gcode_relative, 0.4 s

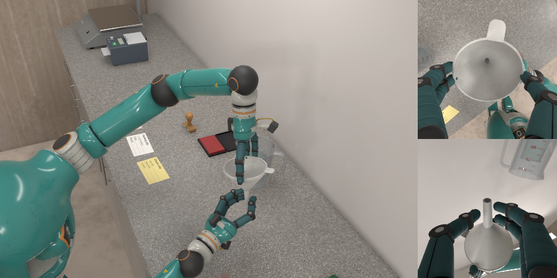R 581 292 1076, 33 92 23, -90 38 -20, 21, tips 0 -20 145, 12 18 147, -12 19 147. L 568 309 1176, 13 -14 -98, 7 -99 15, 104, tips 0 63 146, 12 -58 147, -12 -58 147. Camera 779 -524 1914, -28 74 -61, 93 36 1

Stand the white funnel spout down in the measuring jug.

T1 G91 G1 X-7.9 Y-21.9 Z-3.6 A0.0 B0.0 C0.0 S44.4
T1 M100 (thumb) 0.0 -10.5 -0.1
T1 M100 (index) 0.0 10.3 -0.1
T1 M100 (middle) 0.0 9.2 -0.1
T2 G91 G1 X-0.6 Y3.1 Z0.9 A0.0 B0.0 C0.5 S89.0
